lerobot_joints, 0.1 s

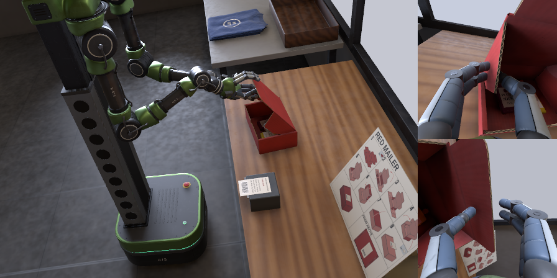R joints -23 -7 119 -10 -68 14, 591 -60 266, 98 16 -9, 9 1 100, 41, tips 0 -29 146, 12 29 147, -12 29 147. L joints -18 -7 91 81 -21 19, 611 56 132, 96 2 -27, 4 -100 7, 0, tips 0 12 144, 12 -2 143, -12 -5 145. Torso joints 677. Base. Camera 544 -1429 1235, -10 74 -67, 99 0 -15
{"right_j1.pos": -22.9, "right_j2.pos": -7.2, "right_j3.pos": 119.3, "right_j4.pos": -10.2, "right_j5.pos": -68.2, "right_j6.pos": 13.5, "right_grip.pos": 32, "right_thumb_x.pos": 0.0, "right_thumb_y.pos": -29.2, "right_thumb_z.pos": 145.5, "right_index_x.pos": 11.5, "right_index_y.pos": 28.7, "right_index_z.pos": 146.6, "right_middle_x.pos": -11.5, "right_middle_y.pos": 28.6, "right_middle_z.pos": 146.8, "left_j1.pos": -17.7, "left_j2.pos": -7.0, "left_j3.pos": 90.7, "left_j4.pos": 81.1, "left_j5.pos": -21.4, "left_j6.pos": 19.1, "left_grip.pos": 0, "left_thumb_x.pos": 0.0, "left_thumb_y.pos": 11.6, "left_thumb_z.pos": 143.7, "left_index_x.pos": 11.5, "left_index_y.pos": -2.5, "left_index_z.pos": 143.4, "left_middle_x.pos": -11.5, "left_middle_y.pos": -5.4, "left_middle_z.pos": 145.2, "t1.pos": 676.9, "forward.pos": 0.0, "left.pos": 0.0, "turn_left.pos": 0.0}

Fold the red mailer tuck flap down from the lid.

{"right_j1.pos": -22.6, "right_j2.pos": -6.0, "right_j3.pos": 116.0, "right_j4.pos": -10.1, "right_j5.pos": -66.1, "right_j6.pos": 13.7, "right_grip.pos": 25, "right_thumb_x.pos": 0.0, "right_thumb_y.pos": -24.2, "right_thumb_z.pos": 145.5, "right_index_x.pos": 11.5, "right_index_y.pos": 23.7, "right_index_z.pos": 146.6, "right_middle_x.pos": -11.5, "right_middle_y.pos": 23.6, "right_middle_z.pos": 146.8, "left_j1.pos": -17.7, "left_j2.pos": -6.8, "left_j3.pos": 90.3, "left_j4.pos": 81.0, "left_j5.pos": -21.6, "left_j6.pos": 19.1, "left_grip.pos": 0, "left_thumb_x.pos": 0.0, "left_thumb_y.pos": 2.8, "left_thumb_z.pos": 139.8, "left_index_x.pos": 11.5, "left_index_y.pos": 12.2, "left_index_z.pos": 134.7, "left_middle_x.pos": -11.5, "left_middle_y.pos": -2.3, "left_middle_z.pos": 143.9, "t1.pos": 676.8, "forward.pos": -0.1, "left.pos": 0.0, "turn_left.pos": 0.0}
